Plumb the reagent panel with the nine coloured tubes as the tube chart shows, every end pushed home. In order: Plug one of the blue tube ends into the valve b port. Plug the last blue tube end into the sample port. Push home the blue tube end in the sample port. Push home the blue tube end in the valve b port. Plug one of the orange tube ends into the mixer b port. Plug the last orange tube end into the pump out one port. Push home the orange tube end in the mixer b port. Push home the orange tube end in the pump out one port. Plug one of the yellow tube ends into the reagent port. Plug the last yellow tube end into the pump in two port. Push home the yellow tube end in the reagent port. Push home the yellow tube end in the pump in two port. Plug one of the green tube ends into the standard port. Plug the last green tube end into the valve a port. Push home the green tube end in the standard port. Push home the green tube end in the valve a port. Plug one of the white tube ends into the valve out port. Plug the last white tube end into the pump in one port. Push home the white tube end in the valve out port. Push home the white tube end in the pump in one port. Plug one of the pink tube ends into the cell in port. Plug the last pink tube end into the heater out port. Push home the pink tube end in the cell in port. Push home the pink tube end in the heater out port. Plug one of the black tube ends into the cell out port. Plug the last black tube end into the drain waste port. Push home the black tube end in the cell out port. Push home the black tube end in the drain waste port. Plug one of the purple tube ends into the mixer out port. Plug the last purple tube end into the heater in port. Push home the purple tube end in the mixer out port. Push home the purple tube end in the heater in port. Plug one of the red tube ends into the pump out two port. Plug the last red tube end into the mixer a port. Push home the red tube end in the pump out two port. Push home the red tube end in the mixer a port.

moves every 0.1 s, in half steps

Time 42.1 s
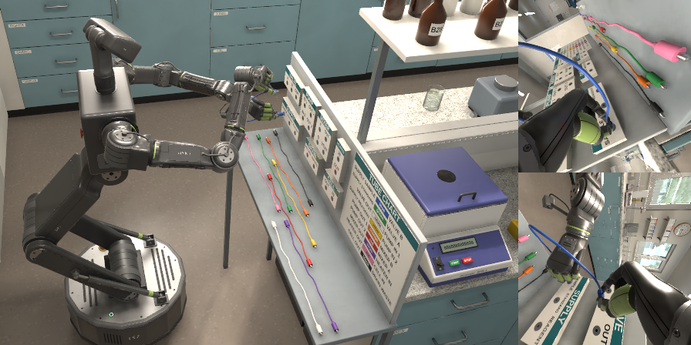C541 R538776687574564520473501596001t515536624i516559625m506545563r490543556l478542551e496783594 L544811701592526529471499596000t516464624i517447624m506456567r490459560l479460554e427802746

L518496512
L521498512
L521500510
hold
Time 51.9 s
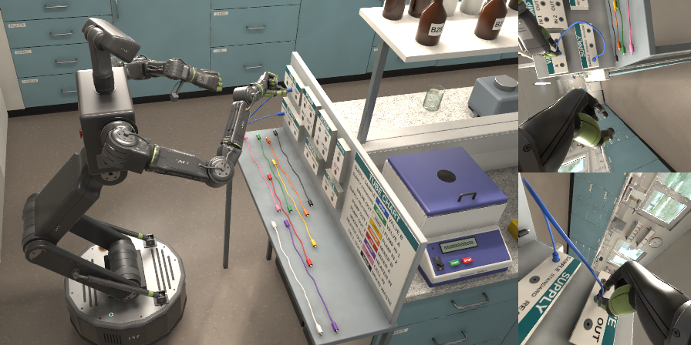C541 R548777690593525528471500596000t516537624i517553624m506545562r490542556l478542551e493795590 L482802731529559576406500535011t515472624i515434625m506456574r490460566l479461560e403802756

hold
hold
hold
hold
R515502494t501510497i501493498m500500501r500501500
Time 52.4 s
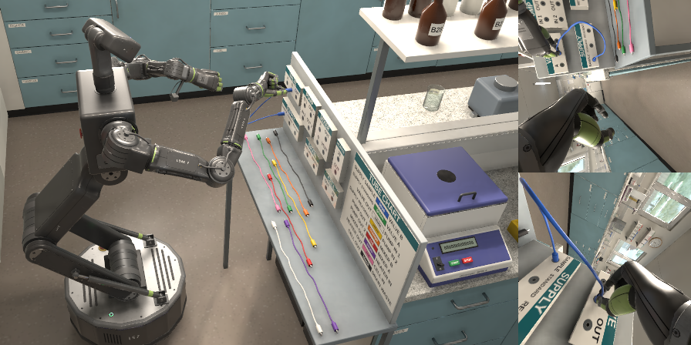C541 R548777690593525528471500596000t516537624i517553624m506545562r490542556l478542551e493795590 L482802731529559576406500535011t515472624i515434625m506456574r490460566l479461560e403802756

R508500494500500500500t500504498i500499499m500499503r500500502l500499501
R504498495t500496500i499507501m500499507r500499504l501499503
R498498494t499491500i498511501m500499510r500498508l501498507
R487494492t499490501i498511501
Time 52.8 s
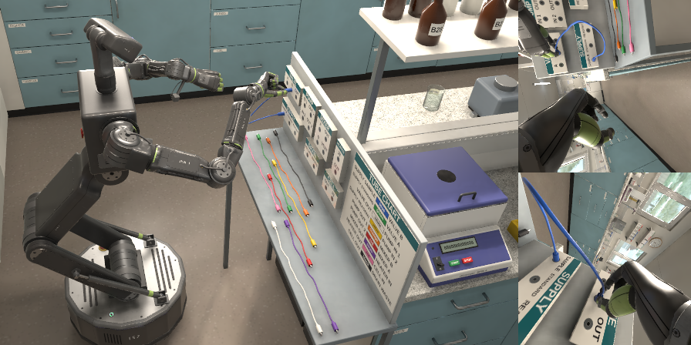C541 R549777689593526528471500596002t515534624i516559625m506543569r490541560l479540554e493795589 L483803731528559575406500535011t515472624i515434625m506456574r490460566l479461560e404802756

R473488489t500493501i499509501m500500505
R456478482t500498500i499503500r500500502l500500502
R442468472501502502500r500500502l500500502 L497496495
R426466463500506507500i500499500 L501498487
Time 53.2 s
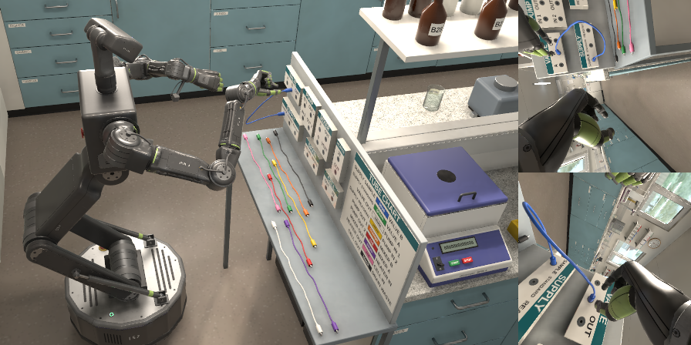C541 R540773686593526528471500596012t515528624i515566625m507543574r490540565l479539559e493796587 L483802731528559575406500535011t515472624i515435625m506456574r490460566l479461560e404802756

R412468461496512512500 L506498477
R402474460494520519500 L510496464
R398480458495526525500e509466528 L511496459
R413494451497530524500e511460516 L507498471
